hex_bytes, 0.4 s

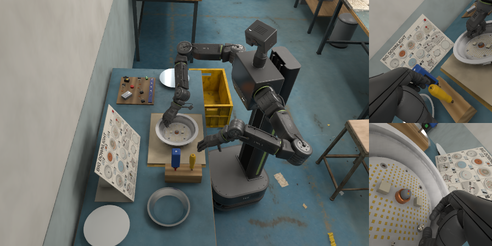R -24 1356 1226, -20 98 5, -48 -6 -87, 6, tips 15 26 90, 15 53 92, 5 36 62, -8 33 55, -18 33 50. L 179 1173 920, 0 100 0, 99 0 -15, 81, tips 13 10 103, 18 -89 104, 3 -90 105, -11 -90 102, -24 -88 86. Base. Camera 1410, 4 74 68, 100 -5 0

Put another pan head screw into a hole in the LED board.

6DF77F6A18187FC85BE6F8017F280080280E801800800800800800800800800800800800800800800800000800800800800800800800800800800800800800800800800800800
